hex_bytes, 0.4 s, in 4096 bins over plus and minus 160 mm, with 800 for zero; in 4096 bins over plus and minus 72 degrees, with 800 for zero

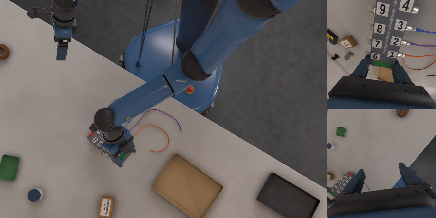R -357 1137 385, -32 88 -34, -23 28 93, 94. L -139 1234 11, 16 86 -48, 64 28 72, 60. Base. Camera 1326, 0 99 14, 100 0 0

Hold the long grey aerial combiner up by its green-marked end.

8008008008008008000008397D6625A2E71087578B800800800
